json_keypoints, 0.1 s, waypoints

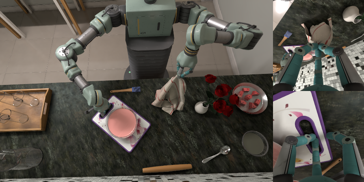R 540 -312 925, -1 -2 -100, -100 -5 1, 20, tips 0 -17 144, 23 18 146, -5 -7 141. L 435 143 1173, 28 -10 -96, 15 99 -6, 1, tips 0 8 147, 7 -4 147, -7 -5 147. Base. Camera 793 -67 1899, -36 -3 -93, 2 100 -4
{"right": {"points": [541.3, -310.2, 1045.1, 560.2, -311.0, 924.9, 519.8, -313.2, 925.3], "thumb": [0.0, -16.5, 143.5], "index": [22.9, 18.4, 146.3], "middle": [-5.0, -7.2, 140.7]}, "left": {"points": [402.0, 154.4, 1287.5, 436.8, 152.7, 1172.2, 433.7, 132.5, 1173.4], "thumb": [0.0, 8.1, 147.3], "index": [7.5, -3.8, 147.2], "middle": [-6.8, -4.7, 147.5]}, "base": [0.0, 0.0, 0.000]}

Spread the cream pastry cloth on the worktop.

{"right": {"points": [543.1, -305.3, 1039.1, 555.0, -305.7, 919.0, 528.6, -307.1, 919.3], "thumb": [0.0, -9.2, 140.1], "index": [1.4, 1.0, 135.8], "middle": [9.5, -5.7, 134.2]}, "left": {"points": [403.0, 154.3, 1291.2, 441.1, 169.6, 1175.0, 432.4, 114.5, 1178.3], "thumb": [0.0, -18.6, 128.7], "index": [-25.2, 14.7, 118.6], "middle": [25.9, 15.1, 118.2]}, "base": [-0.1, -0.1, -0.001]}
